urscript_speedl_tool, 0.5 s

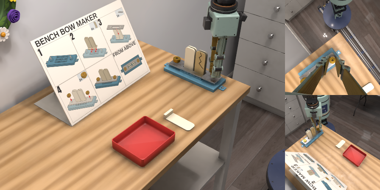R 274 810 1252, 0 100 0, 8 0 -100, 27. Base. Camera 881, 1 60 80, 100 -1 0

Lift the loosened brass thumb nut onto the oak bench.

speedl(in_tool([-0.002, 0.003, -0.028, 0.00, 0.00, 0.09]), a=5)
rq_move(225)
set_base([0.000, 0.000, 0.000])
